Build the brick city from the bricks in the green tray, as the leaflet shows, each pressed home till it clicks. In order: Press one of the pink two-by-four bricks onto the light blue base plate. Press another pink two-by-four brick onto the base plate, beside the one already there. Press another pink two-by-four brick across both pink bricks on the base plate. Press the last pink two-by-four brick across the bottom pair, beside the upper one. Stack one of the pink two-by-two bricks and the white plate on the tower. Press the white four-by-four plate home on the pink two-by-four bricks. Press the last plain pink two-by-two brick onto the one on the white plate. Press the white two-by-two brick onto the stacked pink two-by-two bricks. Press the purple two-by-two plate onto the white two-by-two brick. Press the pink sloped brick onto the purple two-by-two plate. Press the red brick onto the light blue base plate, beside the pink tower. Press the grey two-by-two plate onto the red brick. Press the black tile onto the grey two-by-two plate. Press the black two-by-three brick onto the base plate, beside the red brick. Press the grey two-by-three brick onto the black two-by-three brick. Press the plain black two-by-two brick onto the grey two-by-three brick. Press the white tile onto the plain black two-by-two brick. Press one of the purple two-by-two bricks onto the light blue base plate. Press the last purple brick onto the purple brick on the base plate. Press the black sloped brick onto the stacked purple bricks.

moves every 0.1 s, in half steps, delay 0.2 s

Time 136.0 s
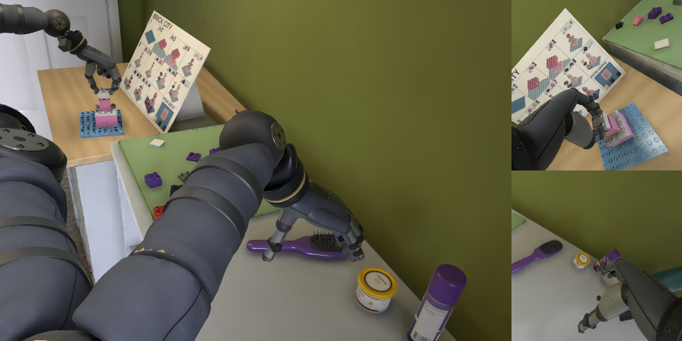C534 R529613365500600500596500526096t515488623i521606624m504606625r487607622l472604602e476570283 L401646560500600500405500468025t511474624i523435625m508433625r490457556l478458551e317582506

L497504497500500500500
L499504496500496500500
L499504498498496501500t508461483m498521491
L501504502
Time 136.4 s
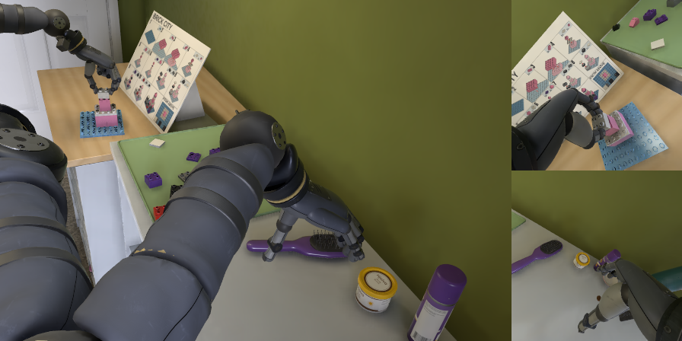C534 R529613365500600500596500526096t515488623i521606624m504606625r487607622l472604602e476570283 L401646560500600501404500471025t512474624i523435625m508433625r490457556l478458551e316582506

L501506502
L500510500
L498514501
L498520501
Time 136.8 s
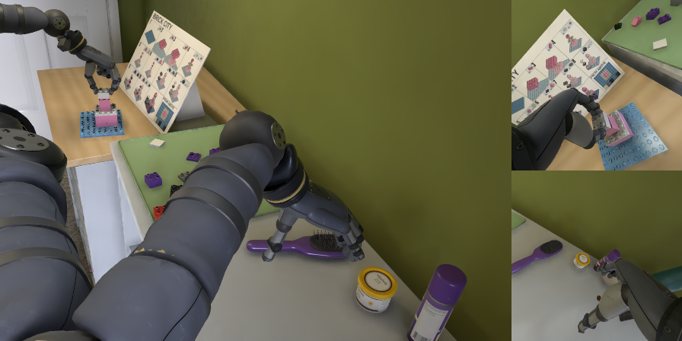C534 R529613365500600500596500526096t515488623i521606624m504606625r487607622l472604602e476570283 L401646560500600500405500469025t513474624i523435625m508433625r490457556l478458551e317582506

L498522501
L498524501t506460482
hold
hold
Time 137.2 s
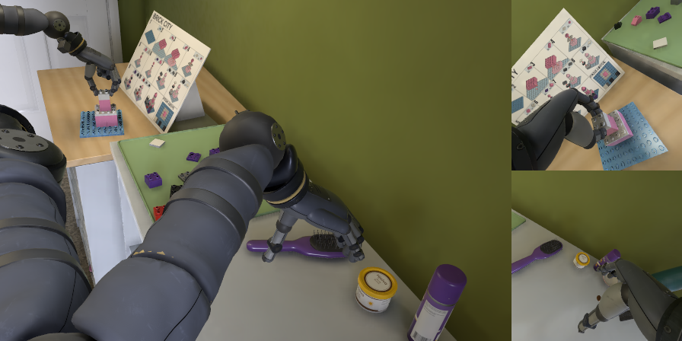C534 R529613365500600501596500526096t515488623i521606624m504606625r487607622l472604602e476570283 L401648560500600500405500469025t515474624i523435625m508434625r490457556l478458551e317583507

L498516501
L498510501
hold
hold
hold
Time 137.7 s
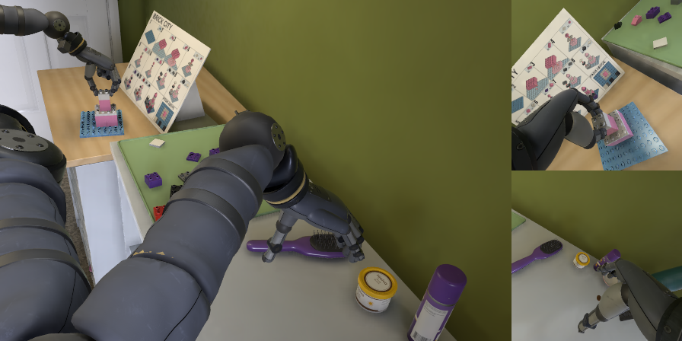C534 R529613365500600501596500526096t515488623i521606624m504606625r487607622l472604602e476570283 L401648560500600500405500469025t515474624i523435625m508434625r490457556l478458551e317583507

L500506500
L500502500t505469489i499516495m498515494
L500500500t502489497i500505498m499505498
Lt500501500i500499500m500499500
Lt500502500i499498500m500498500
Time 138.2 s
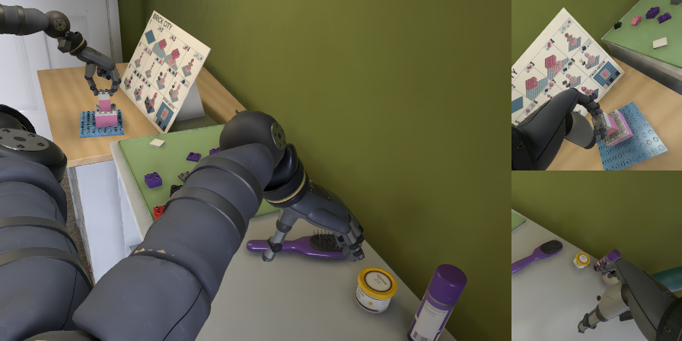C534 R529613365500600500596500526096t515488623i521606624m504606625r487607622l472604602e476570283 L401647560500600500405500470026t515474624i524434625m508434625r490457556l478458551e317583507

Lt500503500i499497500m501497500
Lt500503500i499496500m501496500
Lt500505500i500494500m500494500r500502504l501502502
Lt500503500i501496500m498497500r500501503l500501503
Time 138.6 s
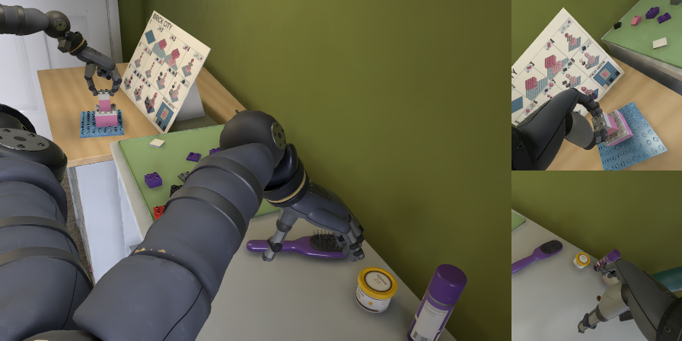C534 R529613365500600500596500526096t515488623i521606624m504606625r487607622l472604602e476570283 L401647560499600500405499470032t515478624i523431625m508431625r490457556l478458551e317583507

Lt500501500r500502507l501502506
Lt500499500r500500504
L500496500r500500504l500501502
L500476500r500500502l500500502
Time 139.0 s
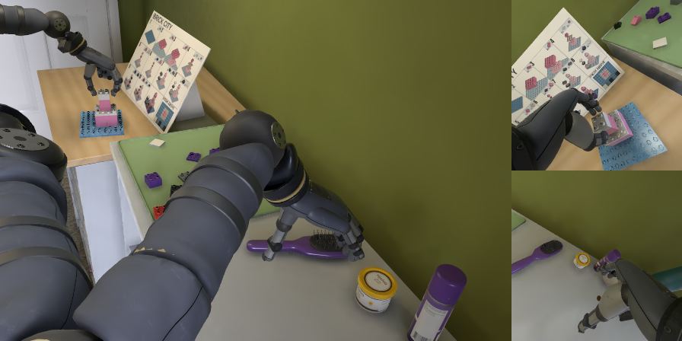C534 R529613365500600500596500526096t515488623i521606624m504606625r487607622l472604602e476570283 L401647560500600500405500470039t515481624i524427625m507427625r490459561l478460555e317583506

L500456500r500500502
L500452500
L499462498r500500502l500500502
L500474500r500501501
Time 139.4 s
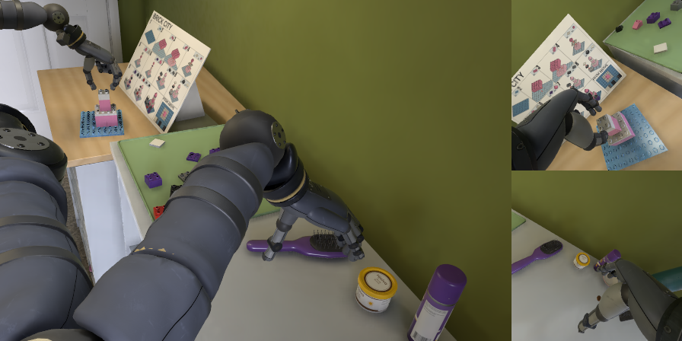C534 R529613365500600500596500526096t515488623i521606624m504606625r487607622l472604602e476570283 L401641560500600500405500469038t515480624i524427625m507427625r490459564l478461558e316582506

L500484500r500501501
Ll501500500
L500498500
hold
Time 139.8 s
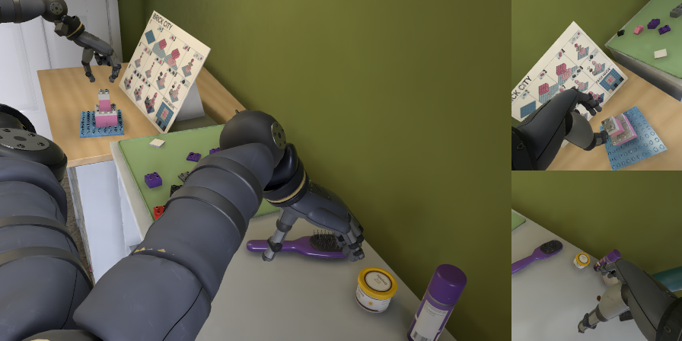C534 R529613365500600500596500526096t515488623i521606624m504606625r487607622l472604602e476570283 L401636560500600500405500470038t515480624i524427625m507427625r490460566l478461560e315581506

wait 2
Lt500503501i499495501m499504498
Lt500513502i497485502m498517487
Lt500524500i496475500m499529467
Lt500527498i494474498m500524458
Lt500521497i494482496m501512464
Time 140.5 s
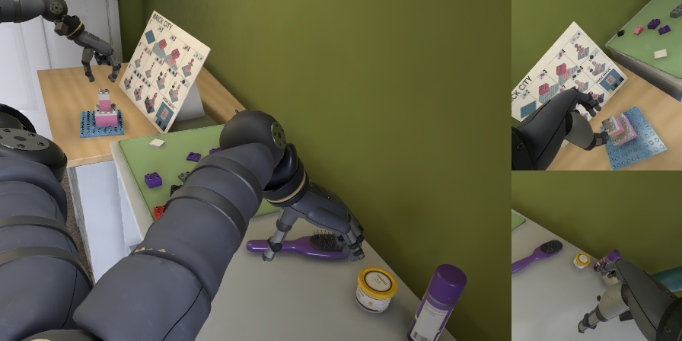C534 R529613365500600500596500526096t515488623i521606624m504606625r487607622l472604602e476570283 L401636560500600500405500470042t515484625i523421627m505433622r490460566l479461559e315581506

hold
Lm501500492
hold
hold
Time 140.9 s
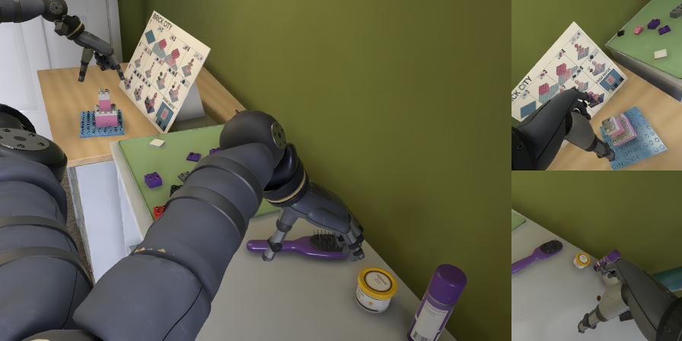C534 R529613365500600500596500526096t515488623i521606624m504606625r487607622l472604602e476570283 L401636560500600500405500470071t515512623i516395624m506457577r490460566l479461559e315581506

hold
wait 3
L518502485500504500500t500495501i500504501
L538504469500508500500t500485502i500517501
L557506453500512500500t500484500i500518497
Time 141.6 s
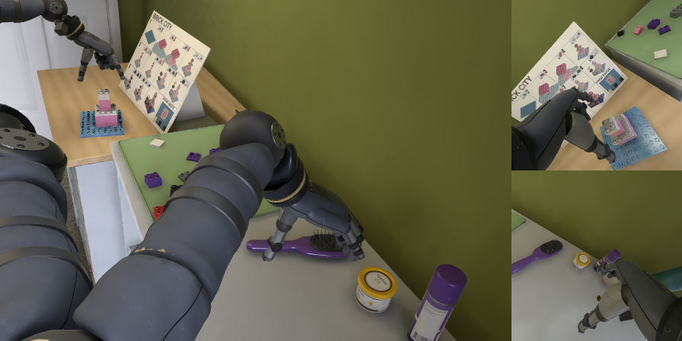C534 R529612365500600500596500526096t515488623i521606624m504606625r487607622l472604602e476570283 L402636558500600500404500471071t515512623i515395623m506457574r490460566l479461559e316581506

L572508440502514499500t500487496i500516492
Re500500500 L581508432502516499500t500490490i501513483e537494519
L583508431500516500500t501489484i501511487e544492522
L583508431500516500500t501490486i500503492e549496523
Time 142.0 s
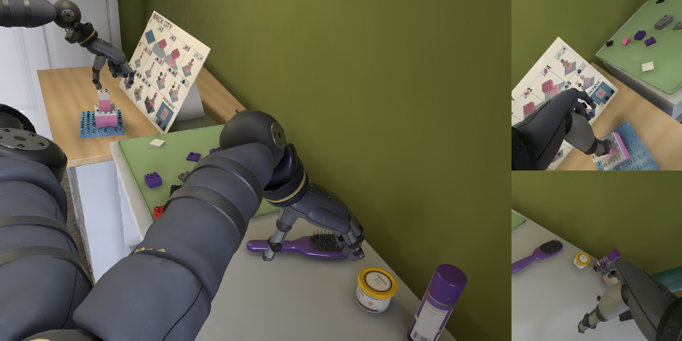C534 R529613365500600500596500526096t515488623i521606624m504606625r487607622l472604602e476570283 L414638548500600500402500479044t515495622i515415619m506457574r490460566l479461559e319582508

L583510429500516500500t500495492i500502498e555498522
L583510431499516498500t500496497e561498522
L583508431499516498500t500497501i501507498m500500499r500500499
L583510429500516500500t500498499i500501500m499500500r500500501
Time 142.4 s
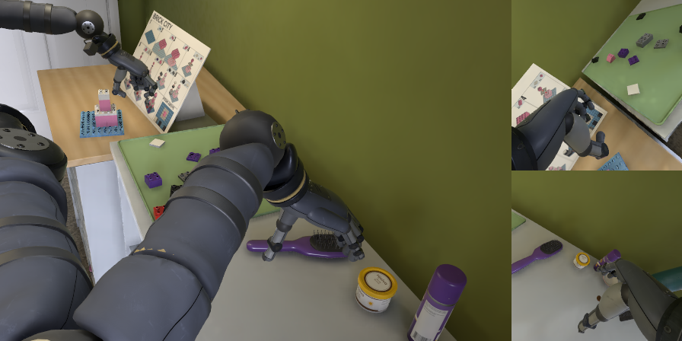C534 R529612365500600500596500526096t515488623i521606624m504606625r487607622l472604602e476570283 L432640533499600501400500491029t516484607i516423608m506457574r490460566l479461559e330580513

L583510429500518500500t501495498i501505499m500500499r500500499
L583510431500518500500t500500499i499497501m500500501r500500501e579500512
L583510431499516498500e582498508
L583512431499516498500e587504504
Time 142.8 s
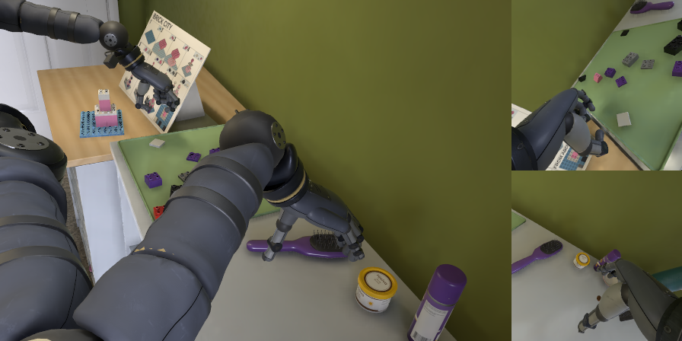C534 R529613365500600500596500526096t515488623i521606624m504606625r487607622l472604602e476570283 L452642516499600500400499505023t516479606i517428607m506456573r490460566l479461559e350581517

L580520432500516500500t500501500i500499500e587510498
L572530440500514500500e579512494
L559540451500512500500
L538542469
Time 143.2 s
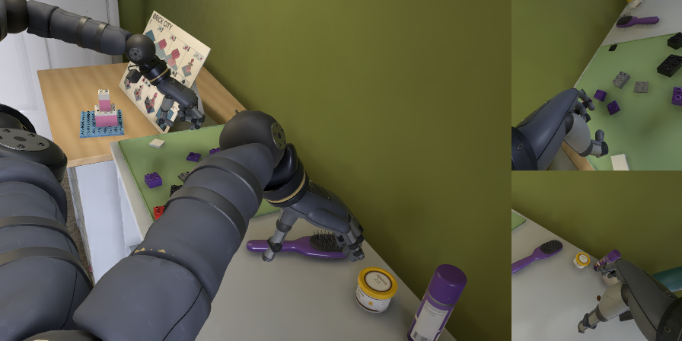C534 R529613365500600500596500526096t515488623i521606624m504606625r487607622l472604602e476570283 L468646503500600500401499516026t516481607i516424608m506457574r490460566l479461559e365582518

L516540486499502498500
L503526497
hold
hold
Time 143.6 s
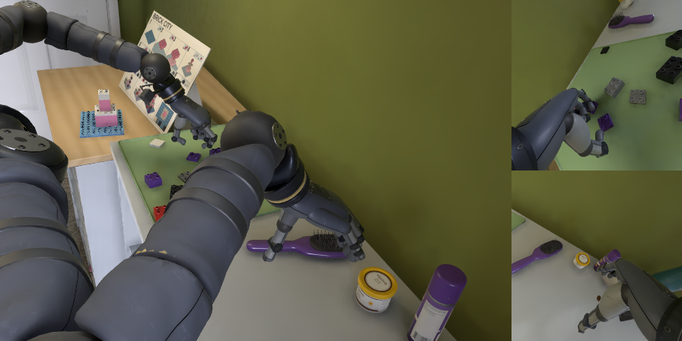C534 R529613365500600500596500526096t515488623i521606624m504606625r487607622l472604602e476570283 L475655497499600500402499520026t516481606i516424608m506457574r490460566l479461559e375586516

hold
L497512499500504500500
L496526500500506500500
L496532501
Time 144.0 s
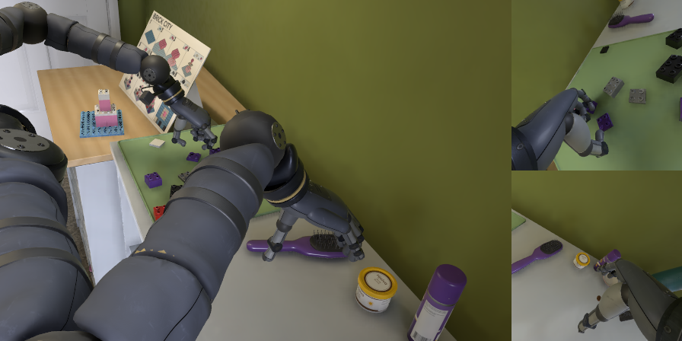C534 R529613365500600500596500526096t515488623i521606624m504606625r487607622l472604602e476570283 L475656497500600500402500521026t516481606i516424608m506457574r490460566l479461559e375587516

L500528500
L500522500
L500516500
L500512500
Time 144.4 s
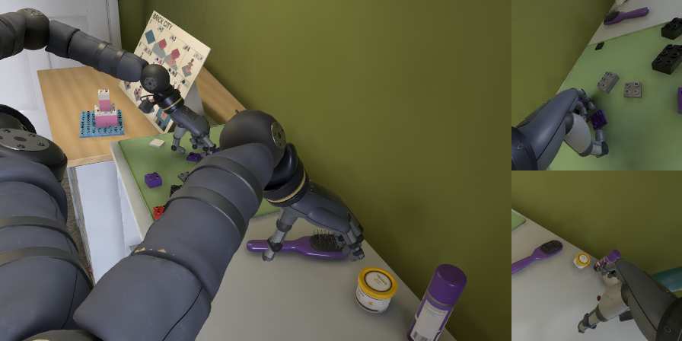C534 R529613365500600500596500526096t515488623i521606624m504606625r487607622l472604602e476570283 L474661497500600500403500523026t516481606i516424608m506457574r490460566l479461559e376590516

hold
L498504501
Lt501496500i500504501
Lt501495500
Li501505501
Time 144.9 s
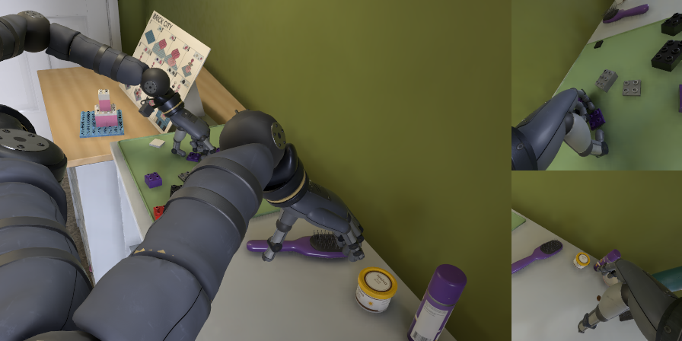C534 R529613365500600500596500526096t515488623i521606624m504606625r487607622l472604602e476570283 L475663497500600500403500523026t516481606i516425607m506457574r490460566l479461559e376591515

Li500505500
Li501505500
Li500505500
Lt500497500i500502501
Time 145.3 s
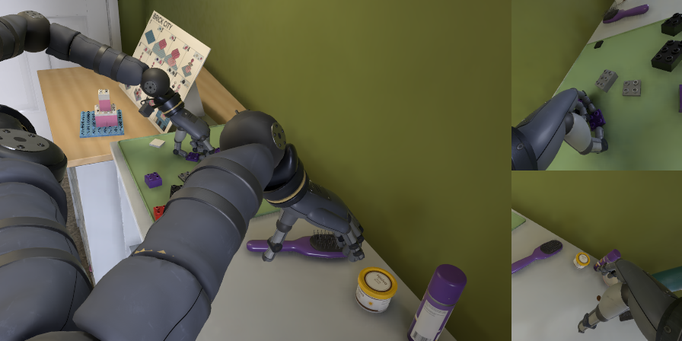C534 R529613365500600500596500526096t515488623i521606624m504606625r487607622l472604602e476570283 L475663497500600500403500523018t517477606i517431607m506457574r490460566l479461559e376591515

Lt500500499i500501500m500500499r500500499
Lt500497499i500503499m500500497r500500497l500500498
Lt500496498i501504498
Lt500496499m500500497r500500497l501500497
Lt501495499i501506499m500500497r500500497
L500502500m500500497r500500497l501499498
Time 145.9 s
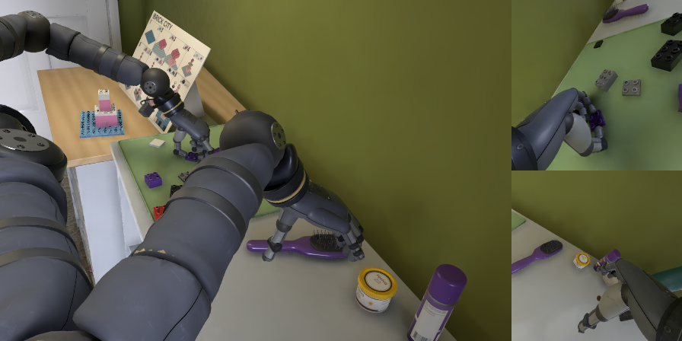C534 R529613365500600500596500526096t515488623i521606624m504606625r487607622l472604602e476570283 L474663497500600500403500523016t517475606i517432607m506456571r490460563l479461557e376591515

L500496500t500496499m500500497r500500497l500500498
L500490500
L500484500m500500497r500500497l500500498
L500482500
